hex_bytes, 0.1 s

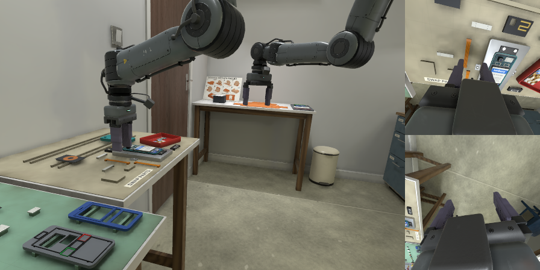R 238 103 1045, 0 100 0, 97 0 25, 94. L -237 216 710, 0 100 0, 27 0 96, 41. Base. Camera 268, 1 24 97, 100 -4 0

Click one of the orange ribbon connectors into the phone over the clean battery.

8008008008008008000008107C8848800800800CC7800800800
